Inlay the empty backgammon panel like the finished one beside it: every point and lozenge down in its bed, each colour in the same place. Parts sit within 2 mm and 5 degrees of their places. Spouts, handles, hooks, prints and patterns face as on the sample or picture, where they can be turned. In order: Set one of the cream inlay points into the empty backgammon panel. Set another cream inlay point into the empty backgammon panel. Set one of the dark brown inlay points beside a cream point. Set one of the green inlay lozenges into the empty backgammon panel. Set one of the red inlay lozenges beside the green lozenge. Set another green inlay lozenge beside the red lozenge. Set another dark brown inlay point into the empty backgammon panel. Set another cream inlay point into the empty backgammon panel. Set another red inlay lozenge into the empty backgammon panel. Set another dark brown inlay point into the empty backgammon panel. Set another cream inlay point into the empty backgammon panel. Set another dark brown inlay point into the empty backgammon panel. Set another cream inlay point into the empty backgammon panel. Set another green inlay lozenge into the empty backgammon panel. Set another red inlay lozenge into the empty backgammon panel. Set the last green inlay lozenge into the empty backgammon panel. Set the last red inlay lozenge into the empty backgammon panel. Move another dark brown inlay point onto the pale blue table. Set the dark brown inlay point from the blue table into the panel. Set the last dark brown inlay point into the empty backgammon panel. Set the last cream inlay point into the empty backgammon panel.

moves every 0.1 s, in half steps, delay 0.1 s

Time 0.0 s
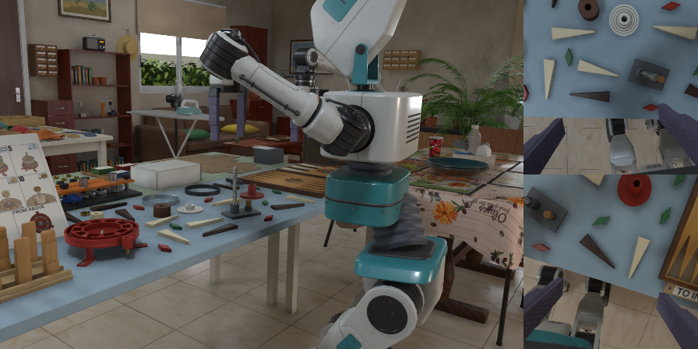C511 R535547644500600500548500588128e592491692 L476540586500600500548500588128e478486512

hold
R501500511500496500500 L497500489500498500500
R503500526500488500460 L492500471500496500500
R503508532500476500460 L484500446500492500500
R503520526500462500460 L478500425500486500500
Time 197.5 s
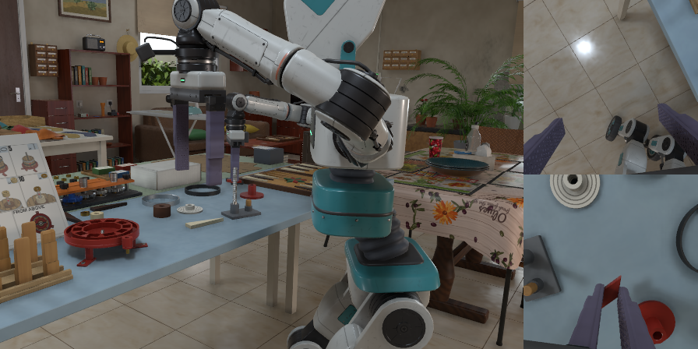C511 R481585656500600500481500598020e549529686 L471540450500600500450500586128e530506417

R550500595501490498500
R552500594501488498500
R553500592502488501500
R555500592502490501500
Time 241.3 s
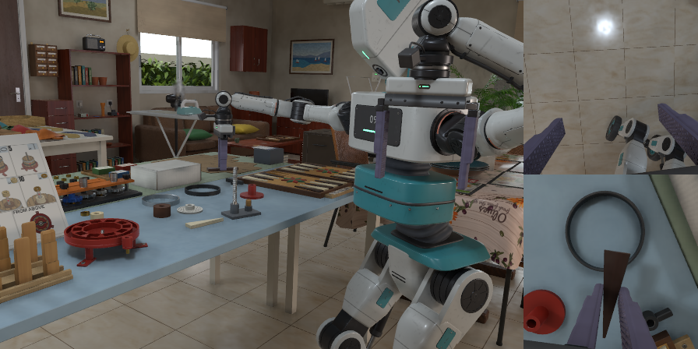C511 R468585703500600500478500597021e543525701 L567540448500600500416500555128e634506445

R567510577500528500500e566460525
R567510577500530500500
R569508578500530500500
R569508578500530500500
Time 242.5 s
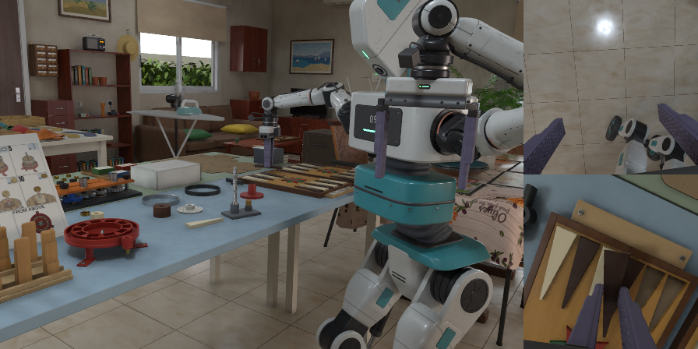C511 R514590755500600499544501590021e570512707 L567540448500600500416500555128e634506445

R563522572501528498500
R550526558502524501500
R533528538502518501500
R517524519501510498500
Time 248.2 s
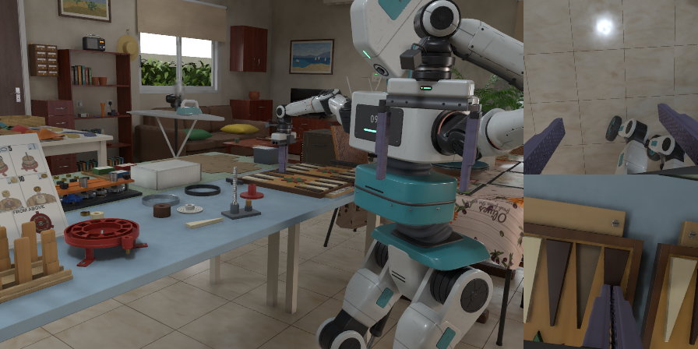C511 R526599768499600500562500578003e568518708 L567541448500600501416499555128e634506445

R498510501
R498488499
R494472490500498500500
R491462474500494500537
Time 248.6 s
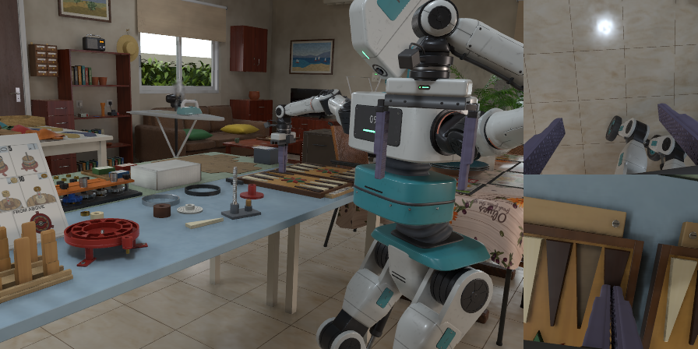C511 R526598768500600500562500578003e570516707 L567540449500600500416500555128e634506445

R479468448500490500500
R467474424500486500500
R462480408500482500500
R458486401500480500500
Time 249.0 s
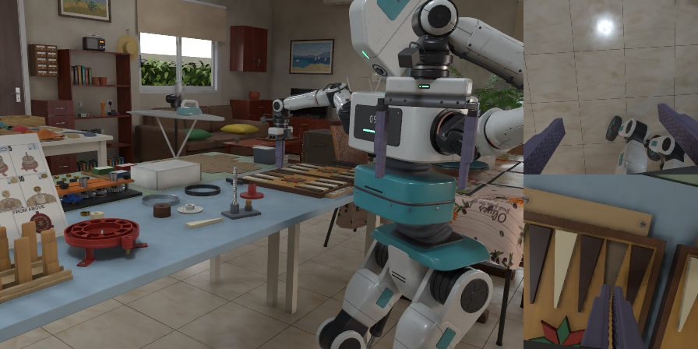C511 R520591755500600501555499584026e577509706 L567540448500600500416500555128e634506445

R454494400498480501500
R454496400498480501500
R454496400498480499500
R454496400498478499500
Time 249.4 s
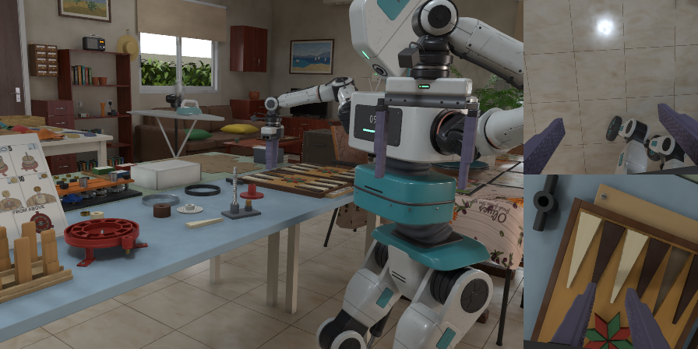C511 R510589733500600501541499591040e578505705 L567540448500600500416500555128e634506445

R454498400498478499500
R454498400498480499500
R453496401498480501500
R453496401498480501500
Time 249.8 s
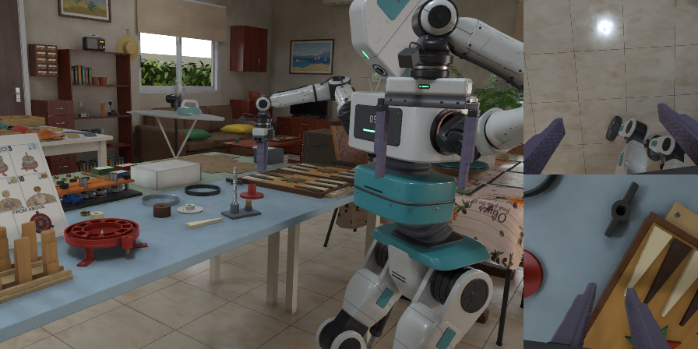C511 R500588710500600500526499596040e572506706 L567540448500600500416500555128e634506445

R454496400498480499500
R454496400500478500500
R453496401500478500500
R456494400498480499500
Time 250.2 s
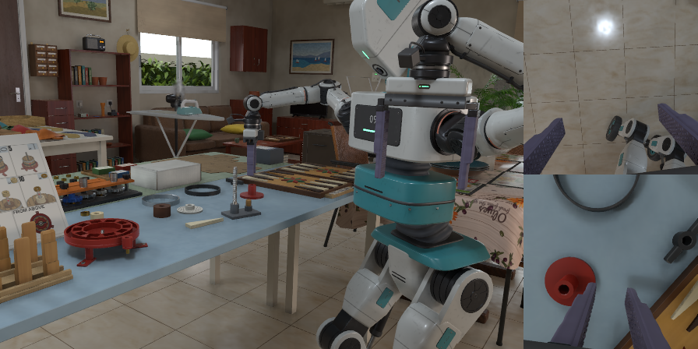C511 R490587689500600501510499599040e560512705 L567540448500600500416500555128e634506445

R458494401498480501500
R458496401499478502500
R458494399500478500500
R459494397500480500500
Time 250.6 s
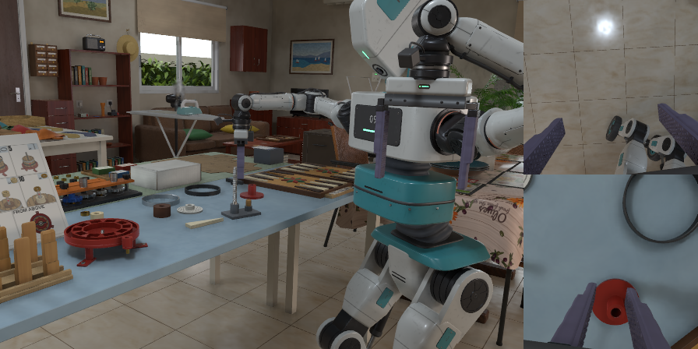C511 R481586669500600500496500600040e548520703 L567540448500600500416500555128e634506445

R461496397500480500500
R462496398498480499500
R465496396498480499500
R467494395499480502500e427532429
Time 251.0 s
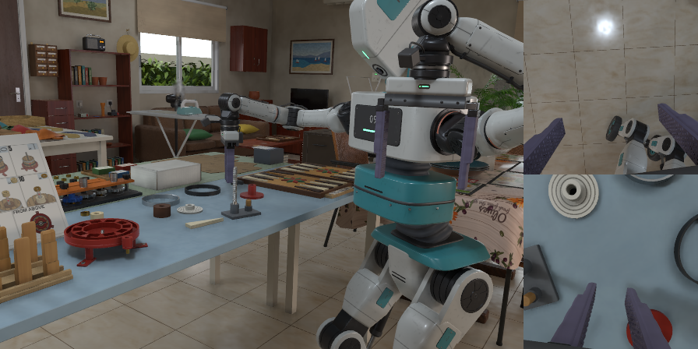C511 R471585644501600500479500598040e525537689 L567540448500600500416500555128e634506445

R470496394499478502500e435516430
R472496394499478502500e439496429
R474498393500480500500e444486426
R477498392500480500500e449482423
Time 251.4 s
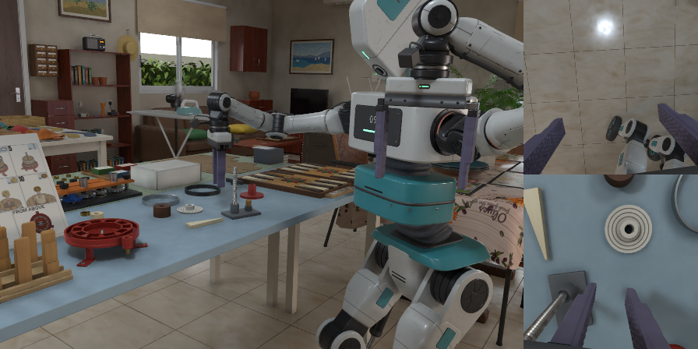C511 R465584620500600500463500593040e510538672 L567540448500600500416500555128e634506445

R479500392499478502500e456488421
R482504395498478501500e463496419
R486524402498480501500e472508423
R491546416499482502500e481516434
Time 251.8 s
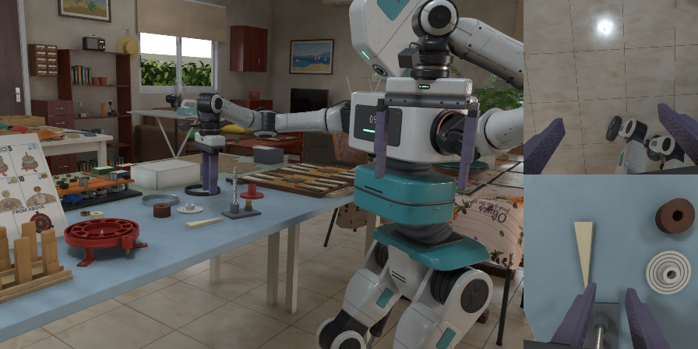C511 R461584600500600500450500587040e503536658 L567540448500600500416500555128e634506445

R494554446500484500500
R497550474500488500500
R500538492498492501500
R501522498498496501500
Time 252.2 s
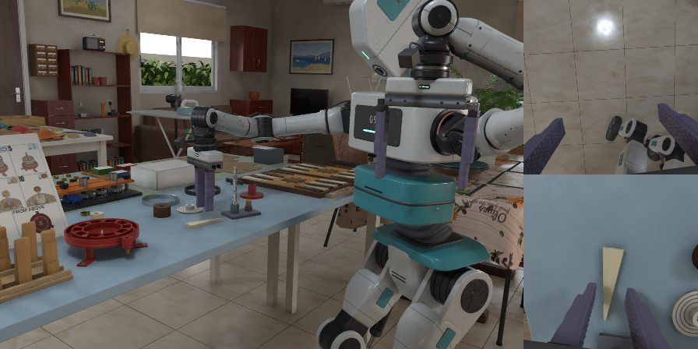C511 R459595587501600501440500580040e501541648 L567540448500600500416500555128e634506445

hold
R498502501
hold
R500500500
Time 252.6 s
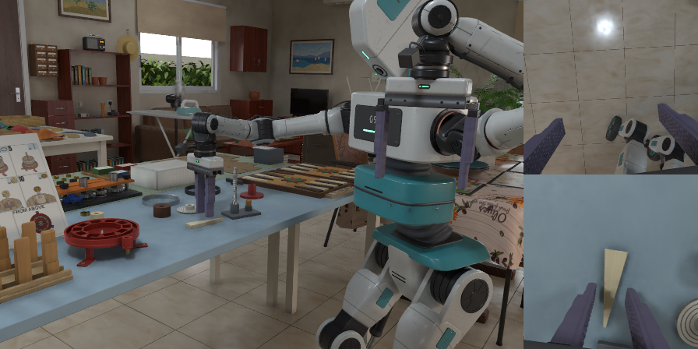C511 R459597587500600500439500579040e501541648 L567540448500600500416500555128e634506445

R502502501500500500496
R502514501
R502526501
R502528501
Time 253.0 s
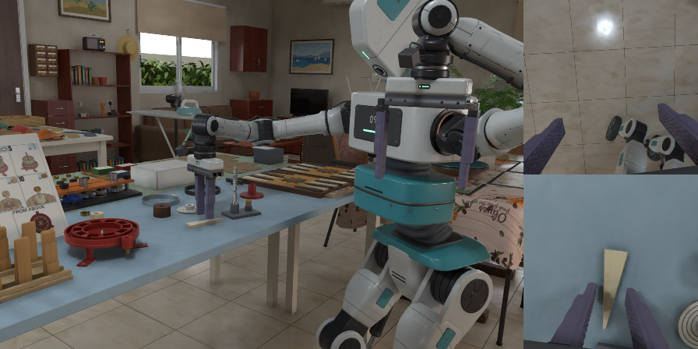C511 R459599587500600500439500579039e501542648 L567540448500600500416500555128e634506445

R500524500
R500514500
R501508498
R500504500
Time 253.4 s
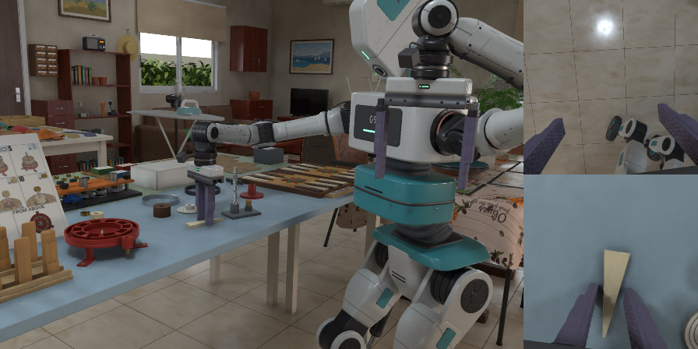C511 R460604587500600500439500579036e502544648 L567540448500600500416500555128e634506445

hold
R500500500500500500476
R500500500
hold
hold
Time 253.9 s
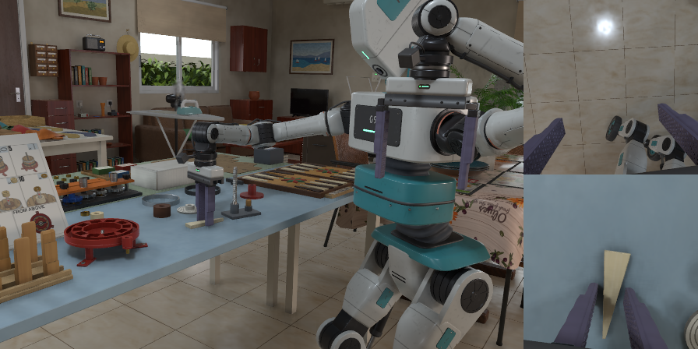C511 R460604587500600500439500579036e502544648 L567540448500600500416500555128e634506445

hold
hold
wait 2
R500482500
R500460500
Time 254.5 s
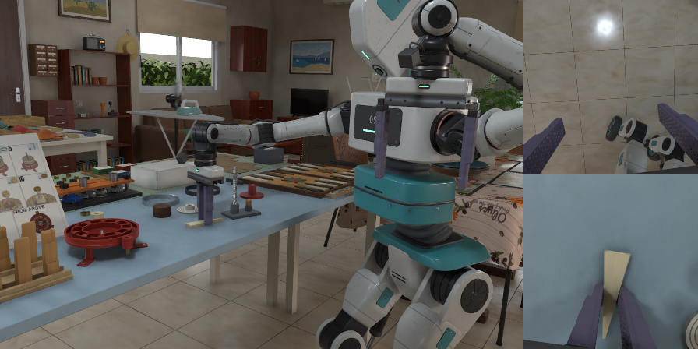C511 R460604587500600500439500579021e502544648 L567540448500600500416500555128e634506445

R500448500
R499446502
R500452508500502500500
R496458522500506500500
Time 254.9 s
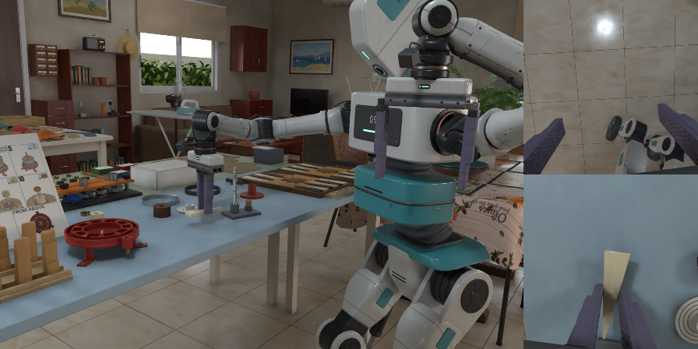C511 R459592587500600500439500579021e501539649 L567540448500600500416500555128e634506445

R492464552500510500500
R488470580500514500500e513480556
R491482597501518498500
R494490602501520498500
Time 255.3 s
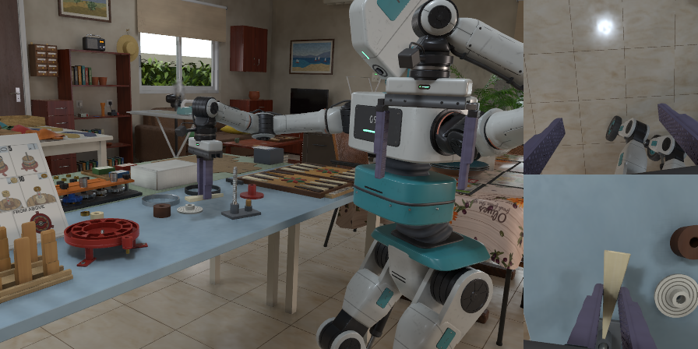C511 R458585600499600500446500584021e504536660 L567540448500600500416500555128e634506445

R500496604500520500500
R503500605502520501500
R510500605502520501500
R514500604501520498500
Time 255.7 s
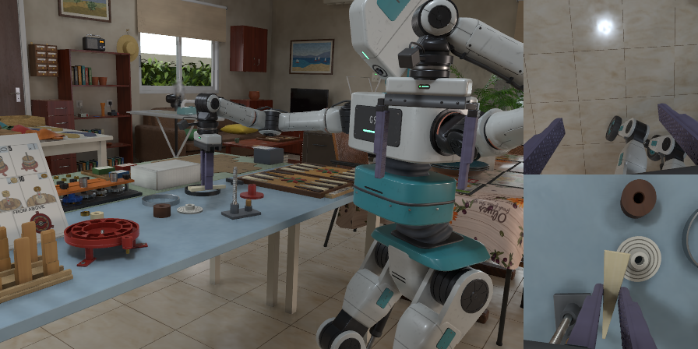C511 R458584623499600500460500592021e512535676 L567540448500600500416500555128e634506445

R519500603501522498500
R523500602500522500500
R527500601500520500500
R532500599501520498500
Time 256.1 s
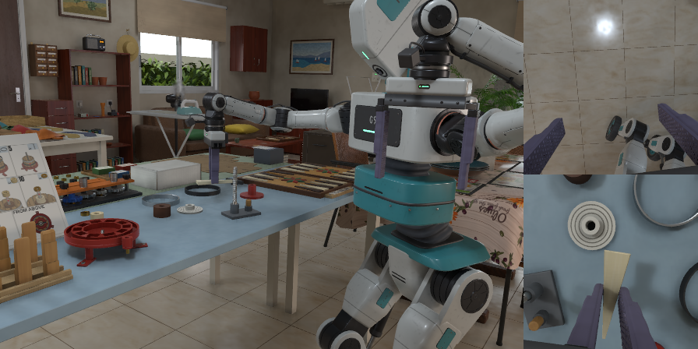C511 R463584646499600500475500597021e525532690 L567540448500600500416500555128e634506445

R535500597501520498500
R537500596500520500500
R541500597502520501500
R544500596502520501500
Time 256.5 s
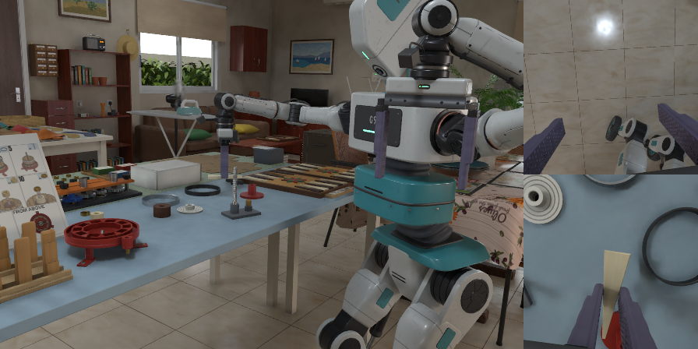C511 R471584668500600500491500600021e540526700 L567540448500600500416500555128e634506445

R544500594501520498500
R546500594501522498500
R549500593500522500500e569474520
R551500591500520500500
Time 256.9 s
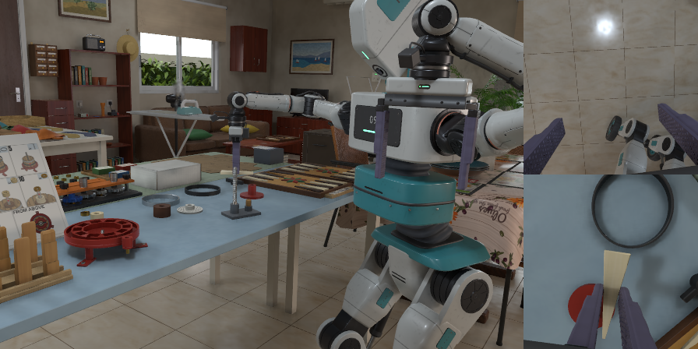C511 R479585686500600500505500600021e552520704 L567540448500600500416500555128e634506445

R551500591500520500500
R551500591500520500500
R553500592500520500500
R553500592502520499500
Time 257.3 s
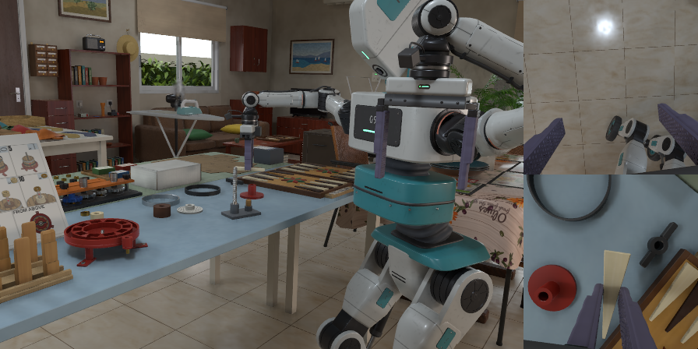C511 R492585709500600499522501598021e569514707 L567540448500600500416500555128e634506445

R552500589502522499500
R552500589500522500500e533498501
R551502591500520500500
R550506593502520499500
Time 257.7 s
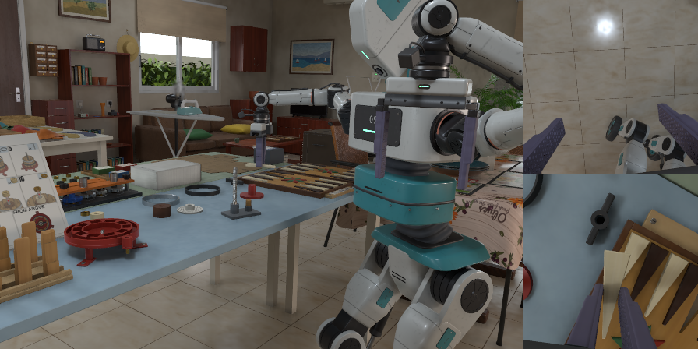C511 R504585729500600499538501593021e576513707 L567540448500600500416500555128e634506445

R549510593502520499500
R547516590502520501500
R543526589502520501500
R537538583502520501500
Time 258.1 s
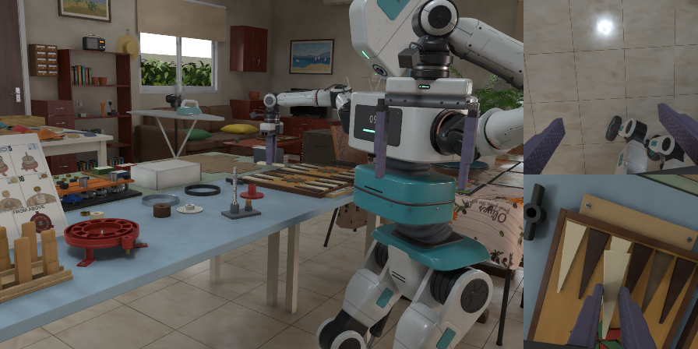C511 R515588749500600499551501586021e576515707 L567540448500600500416500555128e634506445

R525544559502516499500
R515542535502512499500
R506532516502508501500
R501520504500504500500
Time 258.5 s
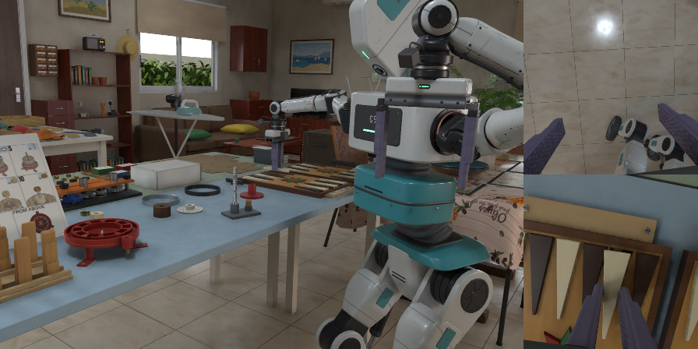C511 R520597761500600500561500579021e573519708 L567540448500600500416500555128e634506445

R500510500
hold
hold
hold
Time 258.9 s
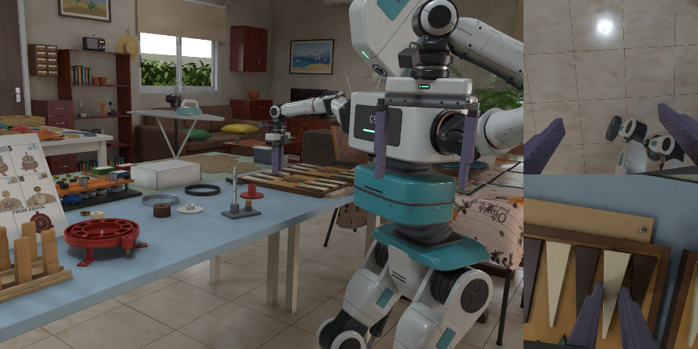C511 R520599761500600500562500579021e572519708 L567540448500600500416500555128e634506445

R500502500
R500504500501500502500
R498504499
hold
hold
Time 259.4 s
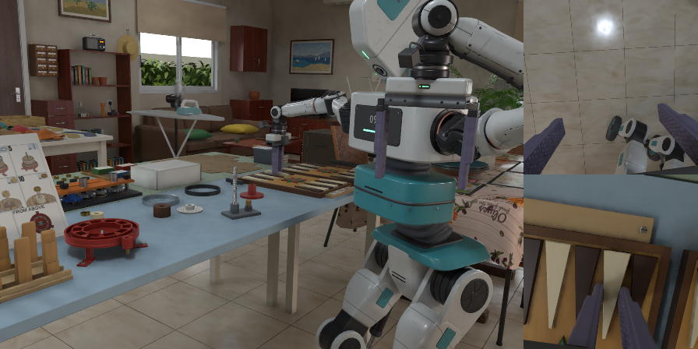C511 R520599761499600501562500579021e573519708 L567540448500600500416500555128e634506445

R500502500
hold
R500502500499500498510
R500502500499500498505
hold
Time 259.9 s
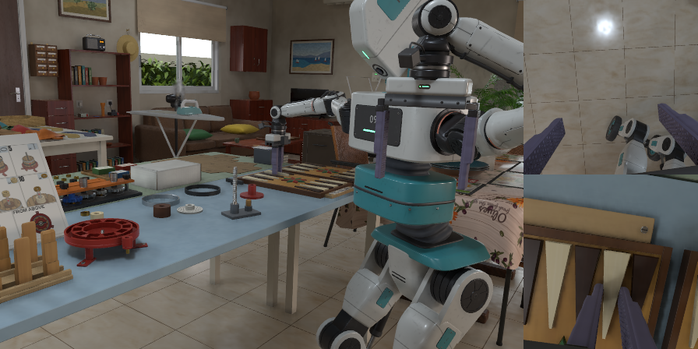C511 R520600761500600500562500579021e572519708 L567540448500600500416500555128e634506445

hold
hold
hold
R500498500
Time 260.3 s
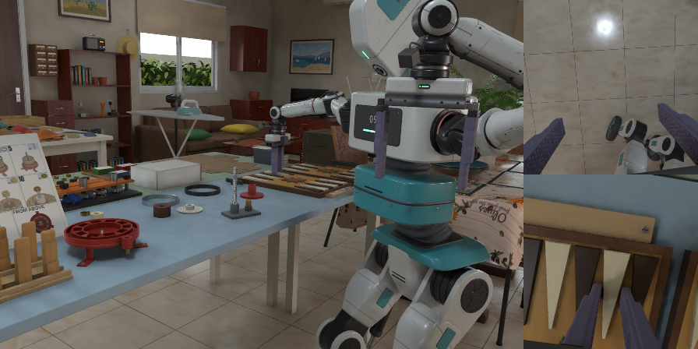C511 R520600761500600500562500579026e572519708 L567540448500600500416500555128e634506445

R502488499
R505478497
R503484497
hold
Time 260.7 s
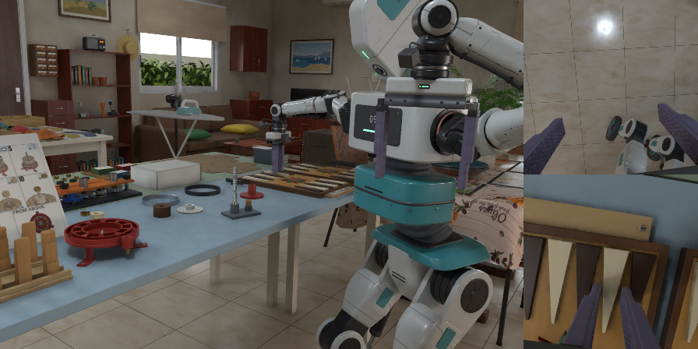C511 R521597760500600500562500579026e573518708 L567540448500600500416500555128e634506445

R500500500
hold
R500500500500500500481
hold
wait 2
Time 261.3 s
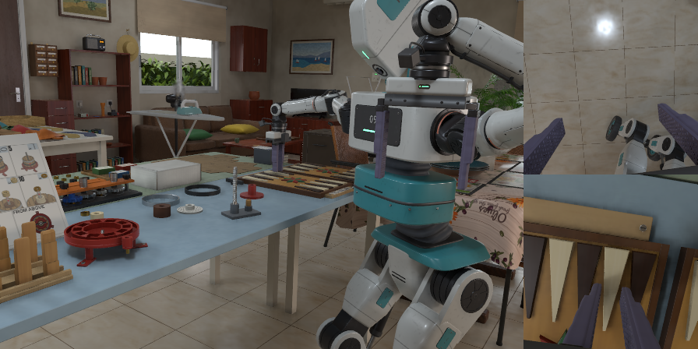C511 R521597760500600500562500579026e573518708 L567540448500600500416500555128e634506445

hold
hold
hold
R500506500
R500512500
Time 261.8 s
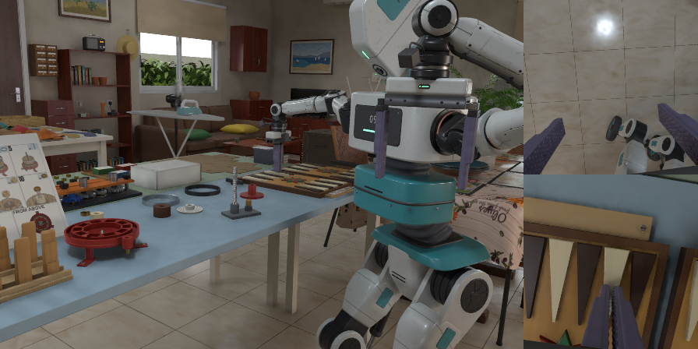C511 R521597760500600500562500579005e573518708 L567540448500600500416500555128e634506445

R500518500
R500522500
R498524499
R498526499
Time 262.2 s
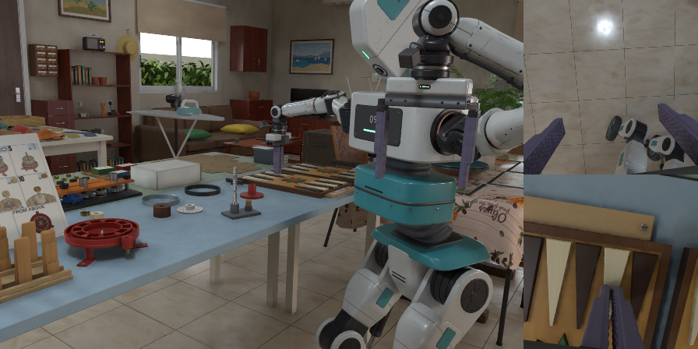C511 R521599760500600500562500579005e573519708 L567540448500600500416500555128e634506445

R498528499
hold
hold
R498508499
R498486499
